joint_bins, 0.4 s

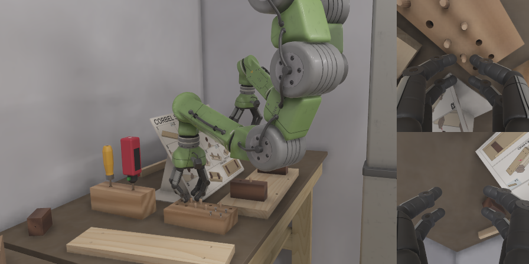R joints 40 -4 44 79 123 144 33, 421 -484 160, 11 -9 -99, 64 77 0, 58, tips 18 -37 147, 18 37 147, -18 37 147, -18 -37 146. L joints -25 -18 31 94 137 127 24, 395 43 57, 7 -7 -99, 72 70 0, 17, tips 18 17 146, 18 -16 146, -18 -16 146, -18 17 146. Torso joints 781. Base. Camera -112 932 420, 46 -87 -17, -89 -46 -4

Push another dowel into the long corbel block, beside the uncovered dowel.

128 128 128 128 128 128 128 116 128 128 128 128 128 128 128 128 128 128 128 128 128 128 128 128 128 128 128 35 128 128 128 128 128 128 128 128 128 128 128 128 128 128 128 128
